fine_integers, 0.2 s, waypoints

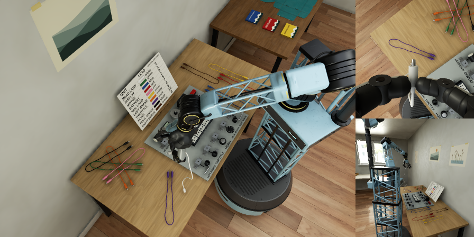R 737 -19 553, 24 -5 -97, -23 -97 -1, 5, tips 0 -17 158, 30 94 176, 0 11 162, -30 94 176. Base. Camera 995 439 1657, -27 -45 -85, -86 51 0
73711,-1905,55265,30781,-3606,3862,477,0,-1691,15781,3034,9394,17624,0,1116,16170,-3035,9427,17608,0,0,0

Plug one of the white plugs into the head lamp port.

72816,-5156,50128,30127,-7760,1859,0,0,-591,15181,3034,9495,17624,0,-584,15070,-3034,9436,17600,-5,0,0
